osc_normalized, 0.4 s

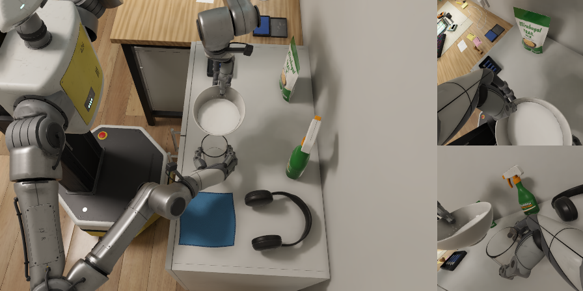R 514 -158 58, 0 91 -42, 100 0 0, 69, tips 12 8 134, 25 93 136, 7 94 135, -11 92 131. L 531 -19 177, -5 -47 -88, -18 -87 47, 1, tips 17 -43 133, 24 -61 135, 6 -60 135, -11 -59 131. Camera 541 -616 976, -2 46 -89, 100 5 1

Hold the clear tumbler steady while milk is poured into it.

[0.000, 0.000, 0.000, 0.000, 0.000, 0.000, -0.03, 0.000, 0.000, 0.000, 0.000, 0.000, 0.000, 0.000, 0.000, 0.000, 0.000, 0.000, 0.000, 0.009, -0.005, 0.000, 0.070, 0.008, 0.007, 1.00, -0.006, 0.000, 0.000, 0.000, 0.000, 0.000, 0.000, 0.000, 0.000, 0.000, 0.000, 0.000]
